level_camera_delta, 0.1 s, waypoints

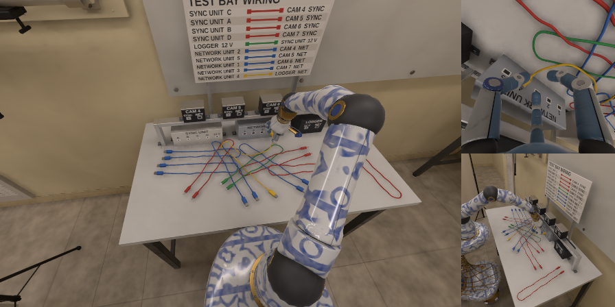R 212 644 657, -4 95 31, -94 7 -32, 37, tips 0 -24 147, 23 12 147, -28 12 148. Base. Head -8 50. Camera 1524, 0 77 64, 100 0 0

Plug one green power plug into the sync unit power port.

R490480470493525500496t500500500i498500500m506500499 B500500500 E498500
